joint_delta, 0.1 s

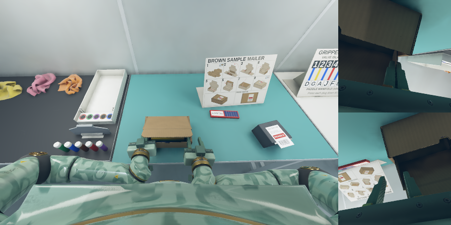R joints 24 35 -95 121 -12 -107 133, 323 -111 128, 91 2 -41, 1 100 6, 40. L joints 33 32 -99 113 -4 -108 142, 360 115 107, 91 3 -42, -7 100 -7, 2. Torso joints 490. Base. Head 0 55. Camera 96 1 667, 57 0 -82, 0 -100 0

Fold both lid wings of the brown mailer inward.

R526576442530412555503500 L497497506496510494497499 E500500
